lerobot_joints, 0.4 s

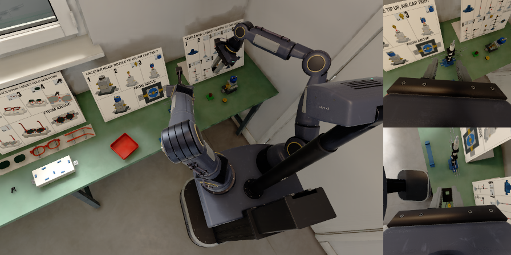R joints -9 47 26 67 -15 72 116, 536 34 1073, -5 39 -92, 99 13 0, 21. L joints 61 4 61 125 136 -14 18, 469 233 1056, 66 -14 -74, -21 -98 0, 42. Torso joints 536. Base. Camera -143 440 1949, 40 -21 -89, -26 -96 11
{"right_j1.pos": -9.3, "right_j2.pos": 46.6, "right_j3.pos": 25.6, "right_j4.pos": 66.6, "right_j5.pos": -15.1, "right_j6.pos": 71.8, "right_j7.pos": 115.9, "right_grip.pos": 19, "left_j1.pos": 61.4, "left_j2.pos": 4.4, "left_j3.pos": 61.2, "left_j4.pos": 125.4, "left_j5.pos": 136.3, "left_j6.pos": -14.3, "left_j7.pos": 17.8, "left_grip.pos": 39, "t1.pos": 536.4, "forward.pos": 0.0, "left.pos": 0.0, "turn_left.pos": 0.0}

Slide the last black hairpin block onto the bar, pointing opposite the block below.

{"right_j1.pos": -19.0, "right_j2.pos": 56.0, "right_j3.pos": 26.7, "right_j4.pos": 59.9, "right_j5.pos": -17.8, "right_j6.pos": 70.6, "right_j7.pos": 120.1, "right_grip.pos": 0, "left_j1.pos": 61.3, "left_j2.pos": 4.4, "left_j3.pos": 61.1, "left_j4.pos": 125.4, "left_j5.pos": 136.2, "left_j6.pos": -14.2, "left_j7.pos": 17.9, "left_grip.pos": 39, "t1.pos": 536.7, "forward.pos": 0.0, "left.pos": 0.0, "turn_left.pos": 0.0}
